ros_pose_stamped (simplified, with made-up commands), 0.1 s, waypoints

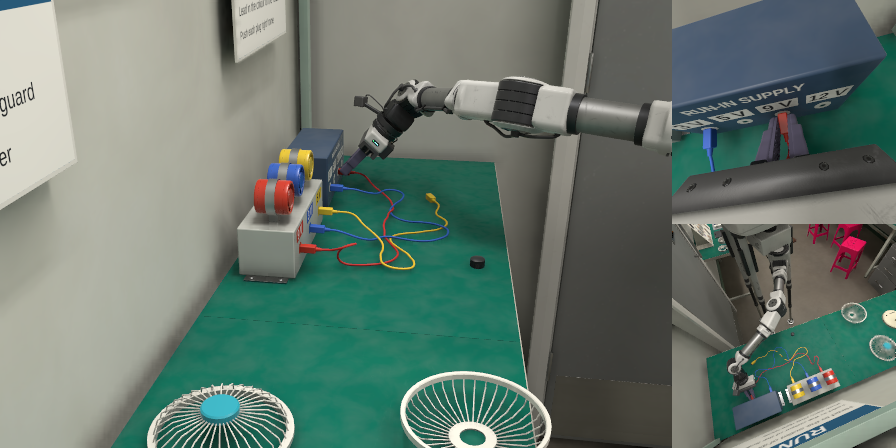R 788 -592 850, 65 -17 -74, -26 -97 -1, 12. Base. Camera 972 953 1365, -9 -92 -39, -99 10 0
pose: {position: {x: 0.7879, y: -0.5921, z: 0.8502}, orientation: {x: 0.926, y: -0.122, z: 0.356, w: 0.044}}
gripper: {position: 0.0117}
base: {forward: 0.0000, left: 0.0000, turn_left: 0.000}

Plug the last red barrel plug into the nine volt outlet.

pose: {position: {x: 0.7864, y: -0.5919, z: 0.8498}, orientation: {x: 0.927, y: -0.123, z: 0.352, w: 0.042}}
gripper: {position: 0.0297}
base: {forward: -0.0002, left: 0.0006, turn_left: 0.000}
